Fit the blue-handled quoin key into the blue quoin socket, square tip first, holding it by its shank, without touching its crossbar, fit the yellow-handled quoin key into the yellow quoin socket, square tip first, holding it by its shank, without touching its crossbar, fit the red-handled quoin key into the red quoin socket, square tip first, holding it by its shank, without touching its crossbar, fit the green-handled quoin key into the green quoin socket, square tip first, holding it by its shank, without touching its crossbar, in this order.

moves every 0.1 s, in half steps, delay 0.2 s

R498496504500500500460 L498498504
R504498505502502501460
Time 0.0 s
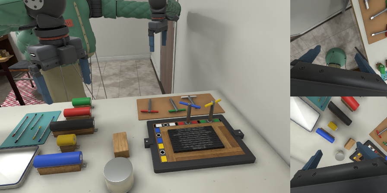C531 R449556351500600500555500584110e323516354 L515564474500600500445500416110e545534594

R513502505503506504460
R528510508505512507460 L501498503
R542518510508518511470
R555524515512524515500
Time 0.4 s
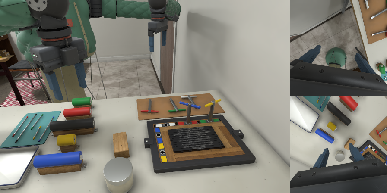C531 R452557351498600502558500581043e327516353 L515564474500600500445500416110e545534594

R562528516513528518500
R563530517516532517500
R561528518519532516500
R556526518519532515500
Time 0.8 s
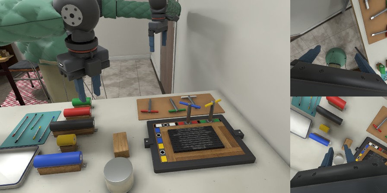C531 R462562354488599512571500571034e340517352 L515564474500600500445500416110e545534594

R556526518519532515500
R557524516520532513500
R557522516521532511500e580522510
R556524518523532512500e579522512
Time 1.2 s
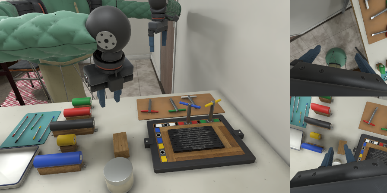C531 R476569357482593531586500550034e359522353 L515564474500600500445500416110e545534594

R553522516522530509500
R554520517523532507500
R555520515524532506500
R555522515524532506500
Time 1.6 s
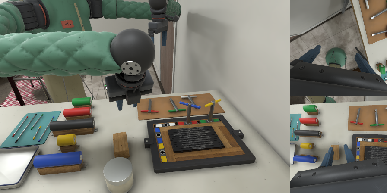C531 R487574360485585550596500529034e370526355 L515564474500600500445500416110e545534594

R559522517525532504500
R560522515526532502500
R564522515525532499500
R567524514525532499500
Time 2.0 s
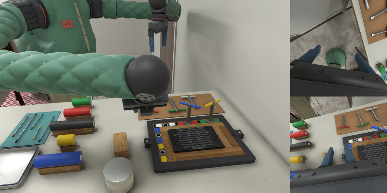C531 R500579362495574567600500507034e379533357 L515564474500600500445500416110e545534594

R570526516523532499500
R577530517524534497500
R583534518525534495500e565548531
R582532515522530493500
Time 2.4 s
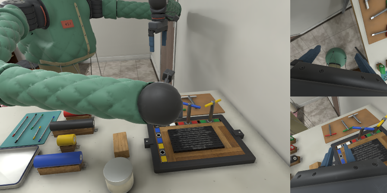C531 R514585365512561578599501485034e386542361 L515564474500600500445500416110e545534594

R578530515519526494500
R561524513514520494500
R544516511509514496500
R523506507504508497500
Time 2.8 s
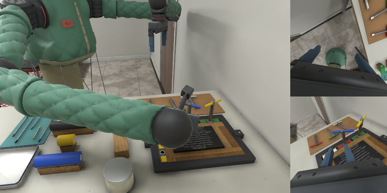C531 R530592367528549582594501467034e395549366 L515564474500600500445500416110e545534594

hold
hold
hold
hold
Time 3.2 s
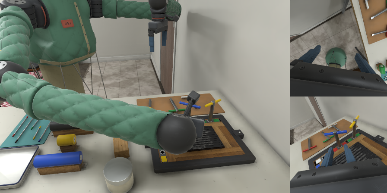C531 R533593368532547582593500464034e396551367 L515564474500600500445500416110e545534594

hold
R499492506
hold
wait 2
R504504518
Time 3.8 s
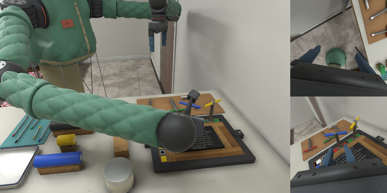C531 R533593368532547582593500464034e396551366 L515564474500600500445500416110e545534594

R511514535
R516524551
R519526555
R515520546501500498500
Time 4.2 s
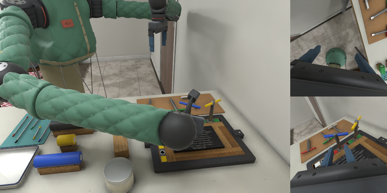C531 R535596374532547582593500464034e397553367 L515564474500600500445500416110e545534594

R509512530
R503502513
R501498507
hold
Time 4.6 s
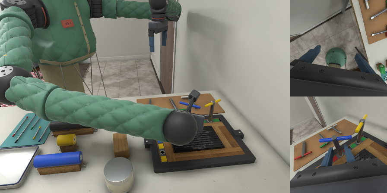C531 R537600380532547582593500464034e398555369 L515564474500600500445500416110e545534594

hold
R497496501500502500466
hold
hold
hold
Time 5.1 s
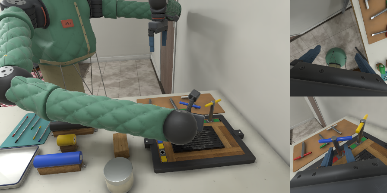C531 R537600380533547582593500463019e397555368 L515564474500600500445500416110e545534594

R498494504
R498488504
R498480504
R499466502500502500500
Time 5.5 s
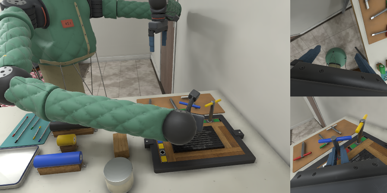C531 R537599380533547582593500463012e397555368 L515564474500600500445500416110e545534594

R497456501500508500500
R495456497500518500500
R492460494500528500500e462488482
R481462488500534500500e445486476
